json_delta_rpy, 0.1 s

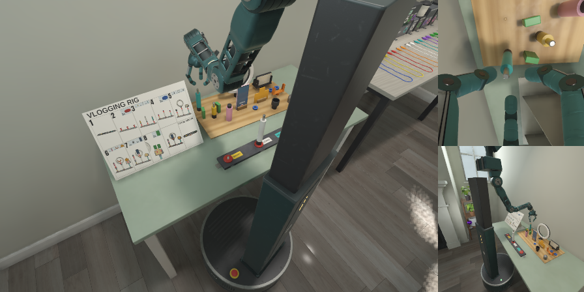R 521 -179 193, -1 0 -100, -64 77 0, 43, tips 0 -30 153, 26 15 152, -26 15 152. Base. Camera -230 463 846, 46 -47 -76, -72 -70 0

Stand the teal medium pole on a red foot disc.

{"arm": {"position": {"x": 2.6, "y": 1.4, "z": -6.9}, "rotation": {"roll": -0.1, "pitch": 0.0, "yaw": 1.0}}}
